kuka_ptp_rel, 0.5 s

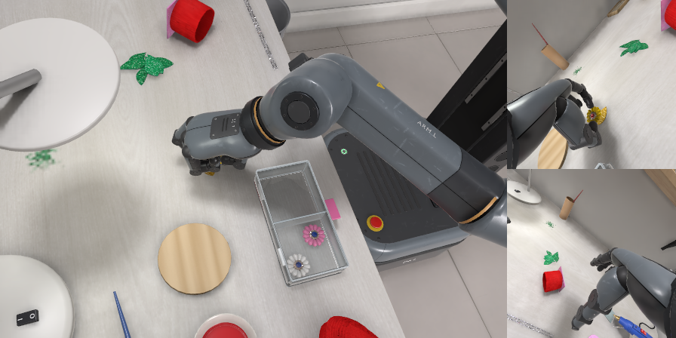R joints 42 70 -23 126 60 -90 53, 560 -233 967, 0 0 -100, 100 0 0, 96, tips 17 -13 122, 29 106 124, 6 107 125, -18 107 121. L joints 41 44 -43 103 40 -68 35, 638 119 778, 1 0 -100, -94 34 0, 14, tips 17 -24 108, 26 -66 109, 6 -44 65, -13 -41 58. Torso joints 509. Camera 740 433 1355, -24 -43 -87, -95 28 13

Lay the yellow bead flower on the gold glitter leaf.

R: PTP_REL {A1 0.05, A2 -0.03, A3 -0.03, A4 0.01, A5 -0.01, A6 -0.03, A7 0.02}
L: PTP_REL {A1 0.22, A2 -0.80, A3 -0.58, A4 -1.25, A5 -0.52, A6 0.67, A7 -0.06}
L: GRIP(0.0)
